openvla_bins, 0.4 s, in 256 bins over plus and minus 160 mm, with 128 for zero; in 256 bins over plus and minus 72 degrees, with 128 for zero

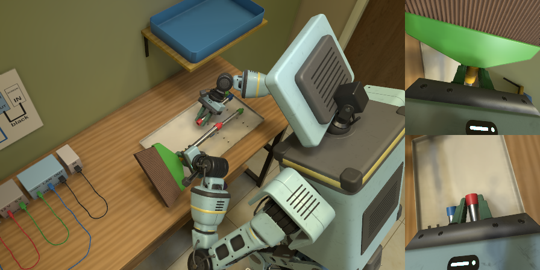R -9 -62 1562, -50 79 36, -70 -61 37, 25. L -84 86 1314, -59 -9 80, -40 -83 -39, 26. Base. Camera 1285, 6 -58 -81

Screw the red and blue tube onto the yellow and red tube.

128 124 123 130 130 127 2 128 128 128 128 128 128 0 128 128 128
